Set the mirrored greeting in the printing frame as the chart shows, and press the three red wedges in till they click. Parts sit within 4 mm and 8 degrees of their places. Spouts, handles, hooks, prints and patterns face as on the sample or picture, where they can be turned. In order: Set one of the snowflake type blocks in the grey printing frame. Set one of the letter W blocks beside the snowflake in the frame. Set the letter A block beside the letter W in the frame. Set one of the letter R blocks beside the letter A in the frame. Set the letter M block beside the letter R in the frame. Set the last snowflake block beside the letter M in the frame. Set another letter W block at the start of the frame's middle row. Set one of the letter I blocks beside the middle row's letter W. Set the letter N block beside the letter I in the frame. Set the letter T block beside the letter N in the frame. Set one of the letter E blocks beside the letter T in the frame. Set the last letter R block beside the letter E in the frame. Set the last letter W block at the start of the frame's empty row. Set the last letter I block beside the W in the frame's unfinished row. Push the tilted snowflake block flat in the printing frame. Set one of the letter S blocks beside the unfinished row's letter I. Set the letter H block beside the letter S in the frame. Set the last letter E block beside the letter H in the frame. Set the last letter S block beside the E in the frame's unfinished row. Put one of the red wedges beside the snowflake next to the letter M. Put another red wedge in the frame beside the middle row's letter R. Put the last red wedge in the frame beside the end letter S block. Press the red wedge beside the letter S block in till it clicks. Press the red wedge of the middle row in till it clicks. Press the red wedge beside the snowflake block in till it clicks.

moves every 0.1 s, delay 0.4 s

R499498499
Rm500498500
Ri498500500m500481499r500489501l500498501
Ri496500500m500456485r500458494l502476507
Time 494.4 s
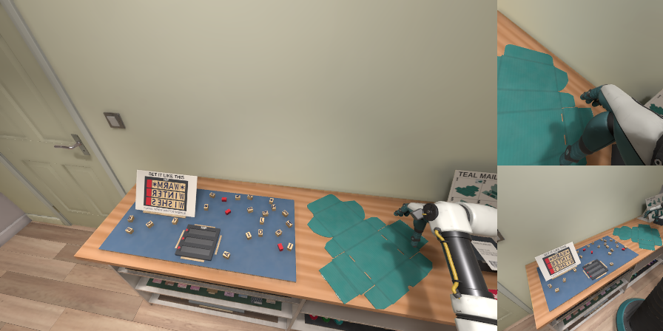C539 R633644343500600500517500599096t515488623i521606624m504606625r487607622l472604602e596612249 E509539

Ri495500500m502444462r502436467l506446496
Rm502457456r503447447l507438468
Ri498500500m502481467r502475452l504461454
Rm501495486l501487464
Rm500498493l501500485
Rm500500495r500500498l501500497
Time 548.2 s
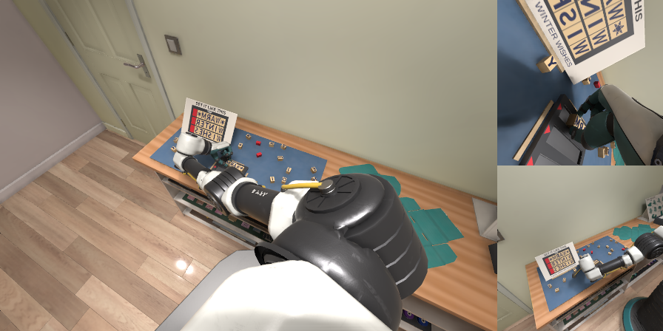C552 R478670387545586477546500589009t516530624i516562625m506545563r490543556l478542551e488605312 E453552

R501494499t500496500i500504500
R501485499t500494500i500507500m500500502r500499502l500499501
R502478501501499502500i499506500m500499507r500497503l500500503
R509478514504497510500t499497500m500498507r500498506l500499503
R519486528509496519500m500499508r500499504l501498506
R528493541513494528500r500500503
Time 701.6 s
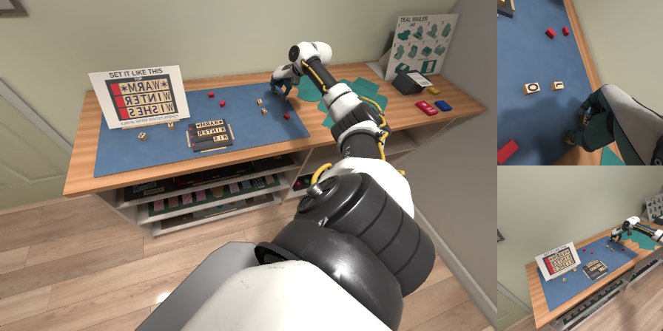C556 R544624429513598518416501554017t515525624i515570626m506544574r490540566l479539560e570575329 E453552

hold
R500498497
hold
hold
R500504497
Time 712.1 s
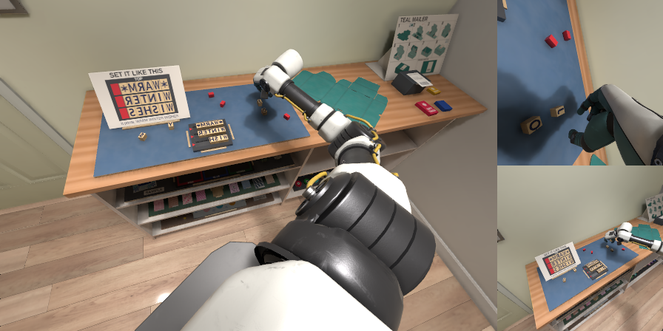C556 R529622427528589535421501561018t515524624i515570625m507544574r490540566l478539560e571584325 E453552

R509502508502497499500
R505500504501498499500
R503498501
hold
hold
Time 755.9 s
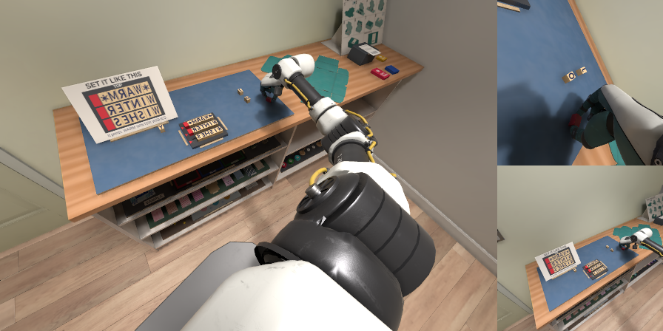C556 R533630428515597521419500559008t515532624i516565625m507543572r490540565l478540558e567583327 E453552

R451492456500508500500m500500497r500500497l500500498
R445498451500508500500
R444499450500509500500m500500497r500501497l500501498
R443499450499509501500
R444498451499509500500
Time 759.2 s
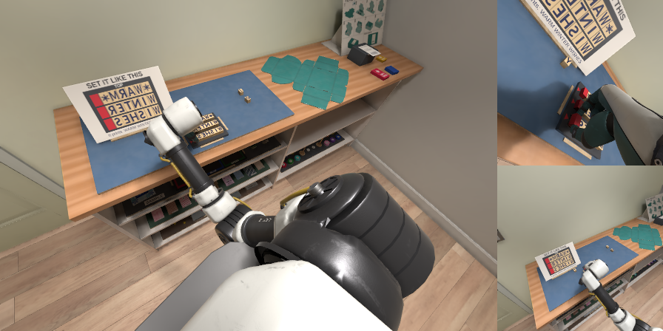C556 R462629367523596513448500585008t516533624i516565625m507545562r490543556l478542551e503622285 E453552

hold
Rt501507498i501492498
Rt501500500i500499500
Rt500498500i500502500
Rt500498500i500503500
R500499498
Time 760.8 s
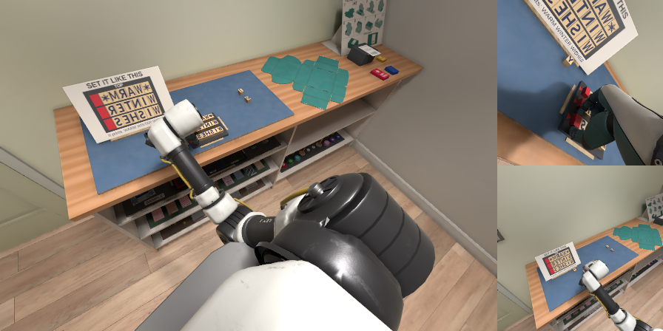C556 R462630366523596513448500585012t516530624i515567624m507545562r489543556l478542551e504622284 E453552

Ri500503500
Ri500503500
hold
hold
R500498498
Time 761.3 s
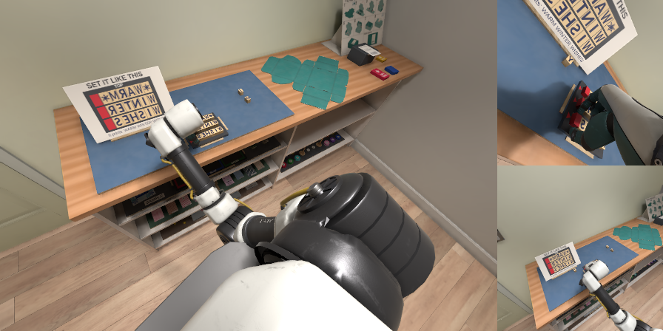C556 R463630366523596513448500585015t516528624i516569625m507545562r489543556l478542551e504622284 E453552

R500495498
R500489498
R501482500498500504500
R501479502494500510500t500497500i500498500m500499503r500499502l500499502
R503482503491500516500t500496500m500498507r501497504l500499503
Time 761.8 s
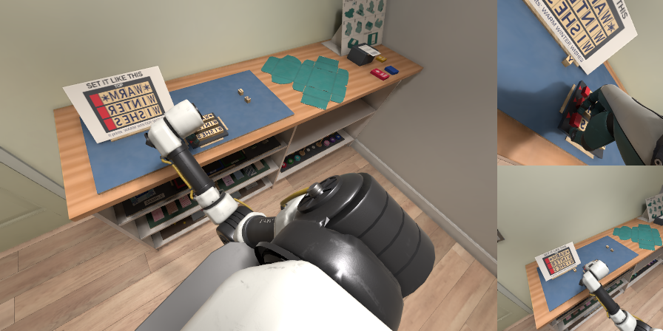C556 R463630366523596513448500585015t516528624i516570625m507545562r489543556l478542551e504622284 E453552

R503489503489500519500m500498508r500498506l501498506
R504495501488500520500m499499507r500499504l501499504
R503497500489500517500m499500505l500500502
R502498500491500514500t499499501r500500502l500500502
R501498499494500510500r500499503
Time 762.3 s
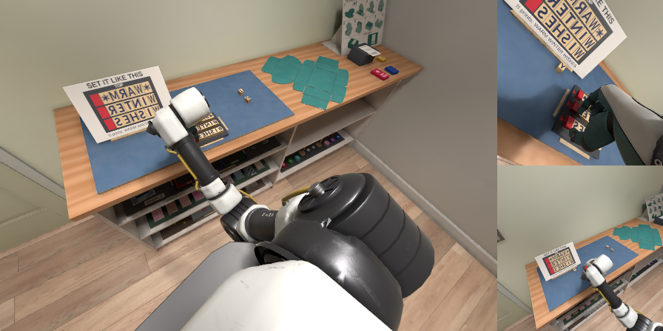C556 R463623367508600505448500585017t515525624i516570625m507544567r490541559l478541553e512621294 E453552

R501498499497500506500i499501500m500501501r500500502
Rr500500502l500500502
Rr500500502
Rm500500501r500500502l501500501
hold
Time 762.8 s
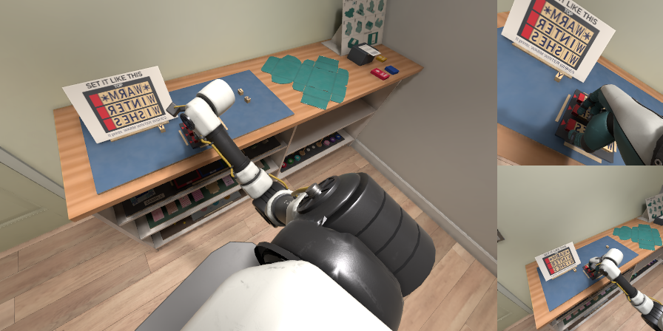C556 R463622367484598490448500586019t515523625i516570625m506543573r490540564l478540557e529620302 E453552

Rt501500500l501499501
Rt515507500i501504501m500500505r500500501
Rt540525492i499536496m499511532r500498514l500499506
Rt551545477i506558484m497554551r497524546l496507529
Rt538559461i509559475m497599530r493575548l487541544
Rt503561454i507538477m500599496r493605515l480577523
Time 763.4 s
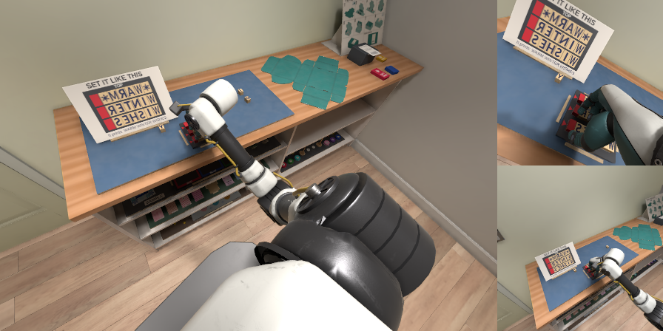C556 R463622367483598490448500586019t518524625i515572625m506543575r490540567l479539560e530620302 E453552

Rt490540469i507515488l483573501
Rt489519484i504506494m501512492r500531486l495547483
Rt496503498i500492508m500493506r500503497l500515489
Rt497487509i492463524m499453521r501475515l501497502
Rt490472514i490430528m500412499r503432511l506460516
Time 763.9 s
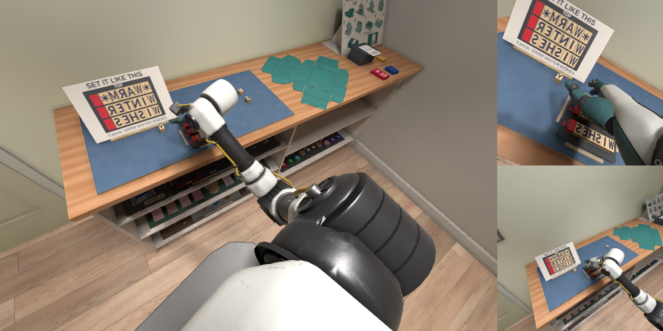C556 R463622367483598490448500586031t563597578i523640601m504648608r483635607l460606599e530620302 E453552

Rt478459510i494420515m502410467r506407478l515425498
Rt468457498i499445503m503441452r506427453l516429470
Rt475468494i501475497r504468452l507456459
Ri500493499m501496488l505489470
Rt493493496i500498500m500499494r500500492
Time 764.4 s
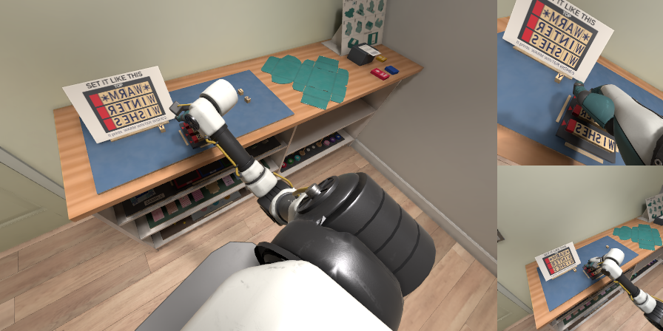C556 R463622367483598490448500586000t552584587i516593627m504580622r485593620l464597602e530620302 E453552

R500499499t497497497i501494498m500500496r500500497l501501495
R500503499t498498498
R500507498
R500509498499499500500i500498500
R500509498i500498500
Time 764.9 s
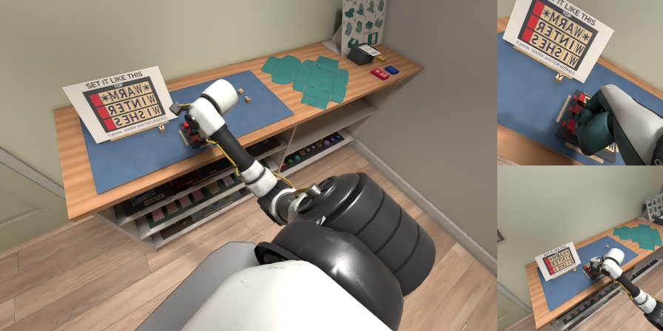C556 R463622367483598490448500586000t522546581i517551626m506543576r490540567l477538561e530620302 E453552

R500509499500500500500i500499500
R500510499i500501500
R501511499i500501500
R502513498500500500500
R502516498i500502501
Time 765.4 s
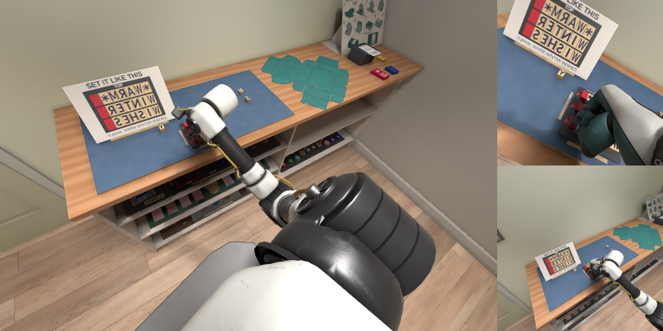C556 R463627367483598489447501585000t521544580i517547624m506543575r490540566l478539560e531620301 E453552

R502517498
R502518497i499504501
hold
Ri499505502
Ri499507502
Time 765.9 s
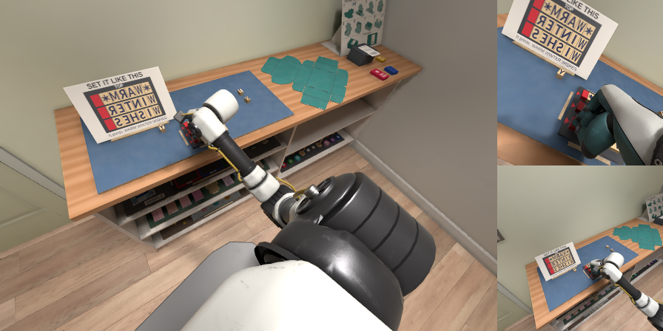C556 R462629368481598491448497585000t521543580i518543623m506543575r490540566l478539560e532621301 E453552

hold
R502514497
R501507497i498509503
R500500497i498508503
R500492498i498509503
R497488503i498510503
R492489511i499506502
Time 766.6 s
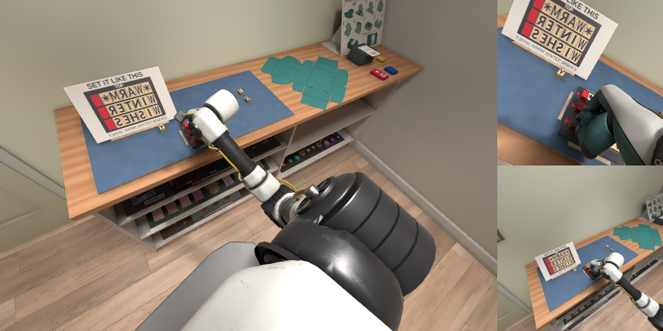C556 R463628368481598491448498585000t521543581i518544623m506543575r490540566l478539560e532621301 E453552

R488493516i500497499
R487496518i501494498
R490498514
R494503508
R499507501i500499500
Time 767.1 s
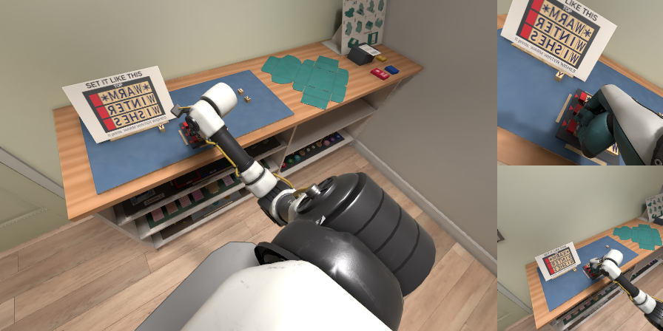C556 R461625370482598489448500585000t521544580i516554626m506543575r490540566l478539560e527619304 E453552

R501509499
R501511498i500499500
R501513498
R502516497
R503518497i500502501
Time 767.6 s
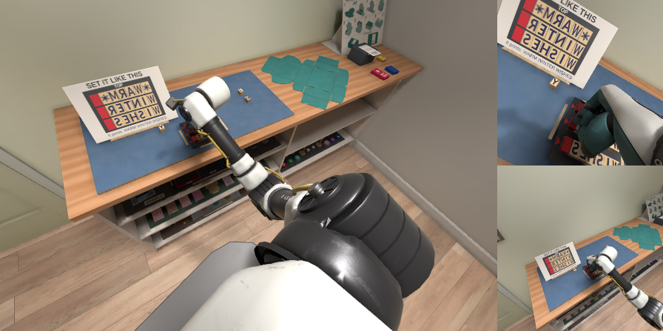C556 R458627375483598489448500585000t521544580i517548625m506543575r490540566l478539560e524618305 E453552

R503519497
Ri499504501
R502519496i499503501
hold
R503519496i499507502
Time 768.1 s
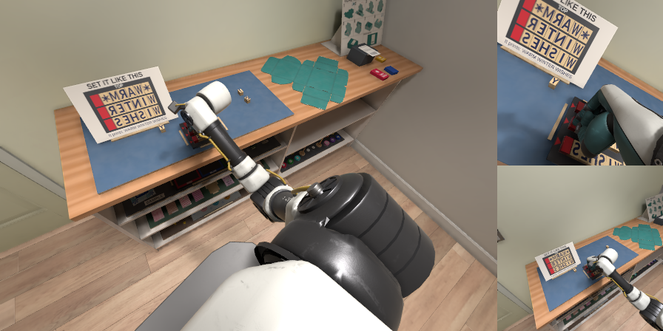C556 R457628376481598491448497585000t521544580i518545624m506543575r490540566l478539560e525619305 E453552

R503518496i499505502
R502512496i499508503
R501505496i498508503
R500497497
R499490499
R494489506
R489491514i500499500
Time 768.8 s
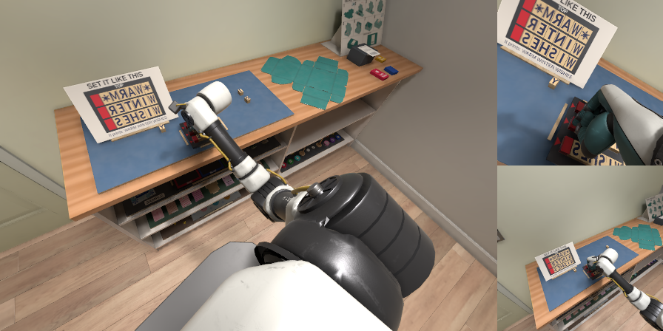C556 R458628376481598491448498585000t521544580i518546624m506543575r490540566l478539560e525618306 E453552

R487495518i501496499
R488496517
R493500511
R497505504
R501509499
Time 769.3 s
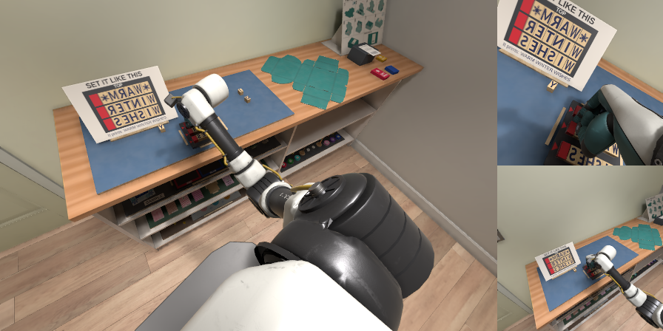C556 R456625378482598489448500585000t521544580i516552626m506543575r490540566l478539560e521616307 E453552

R502511498
R502512498
R502515498
R503518498
R503520497i499502501
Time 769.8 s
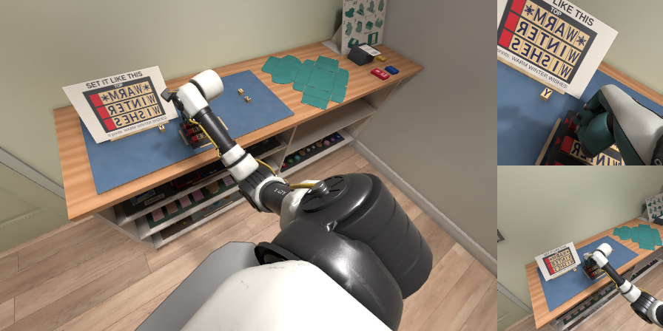C556 R453628383482598489448500585000t521544580i518548625m506543575r490540566l478539560e518614309 E453552

R503521496i499504501
Ri499504501
Ri498506502
R504520496i498508503
hold
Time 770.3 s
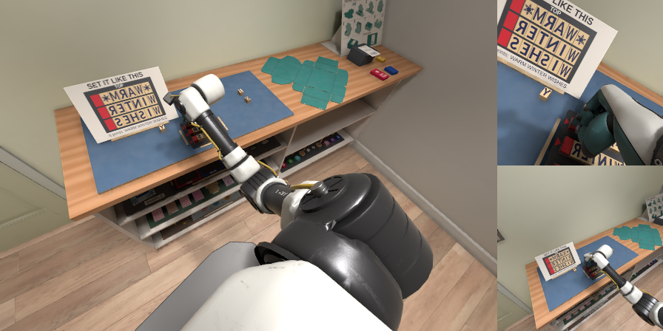C556 R452628385480598492448497585000t521544580i518544623m506543575r490540566l478539560e518615310 E453552

R503516496i499505502
R502509496
R501501497i498506502
R501493497i498507502
R505480501
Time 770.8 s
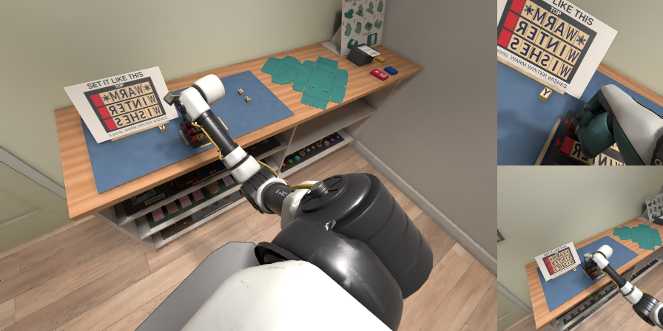C556 R452628385480598491448497585000t521544580i518545624m506543575r490540566l478539560e518615310 E453552

R513464507i499504501
R520455510i500498500
R523456511i500497499
R519463510
R514472508i500499500
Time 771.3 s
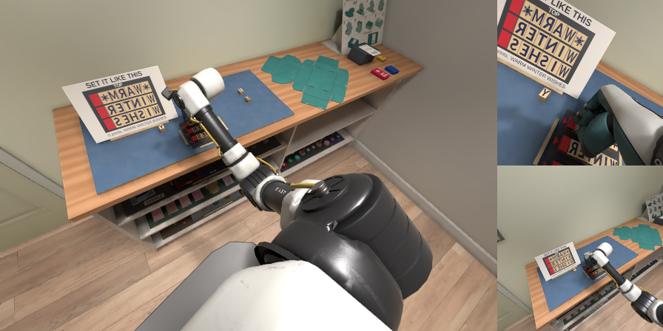C556 R455622384482598489448500585000t521544580i517551625m506543575r490540566l478539560e519612312 E453552

R508482504
R503491500
R501496499
hold
hold
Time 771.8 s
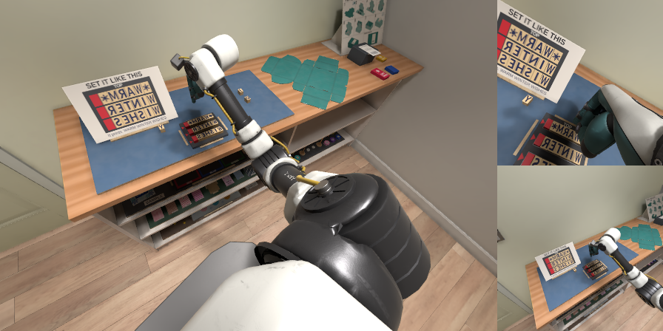C556 R463607389482598489448500585000t521544580i517548625m506543575r490540566l478539560e525605321 E453552

Rt500500502i500503501
Rt499498518i498518504
Rt497481539i497538504
Rt495458541i498550499l501500500
Rt496448525i500542495
Rt497462507
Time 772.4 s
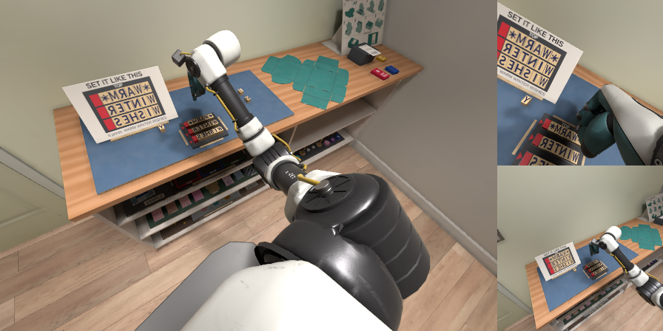C556 R463605390482598489448500585000t521544581i517549625m506543575r490540566l478539560e525604322 E453552

Rt499479499
Ri500506498
Rt500496499
hold
hold
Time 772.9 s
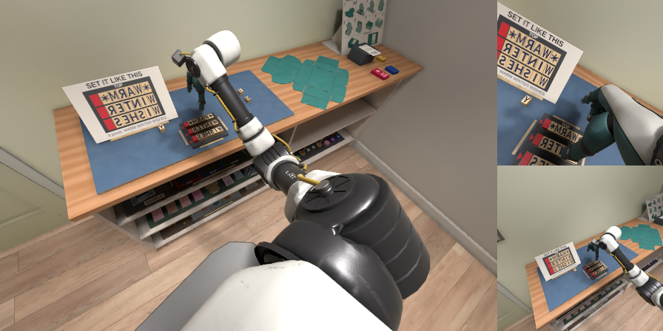C556 R463605390482598489448500585066t515492624i515601625m506543575r490540566l478539560e525604322 E453552

hold
hold
hold
hold
hold
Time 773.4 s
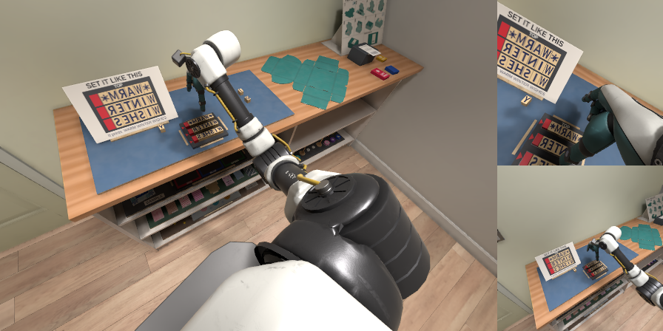C556 R463605390482598489448500585071t515488623i515603624m506543575r490540566l479539560e525604322 E453552

hold
hold
hold
hold
hold
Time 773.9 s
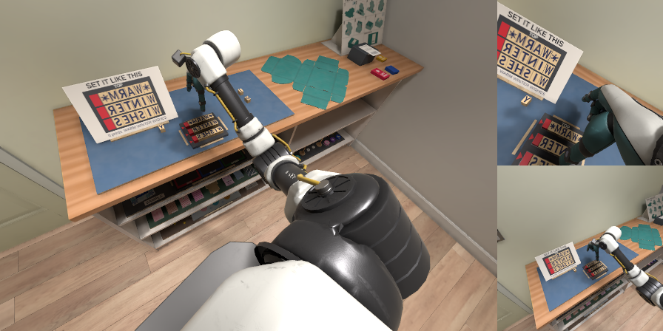C556 R463605390482598489448500585071t515488623i515604624m506543575r490540566l479539560e525604322 E453552

hold
hold
hold
hold
hold
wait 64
done
